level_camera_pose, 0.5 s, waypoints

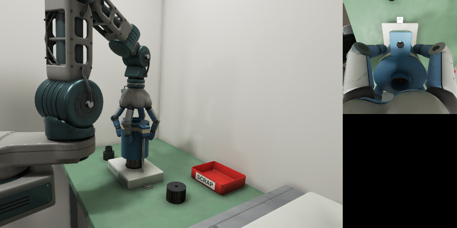R -116 223 766, 0 100 0, 98 0 -18, 90, tips 0 -54 157, 54 0 157, 0 56 157, -55 0 157. Base. Camera 375, 1 19 98, 100 -5 0
R471556442500600500598500482090t500500500i500500500m500500500r500500500 B500500500

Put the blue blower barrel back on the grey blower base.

R471558442500600500598500482076t500512498i481500496m500478496r521500496
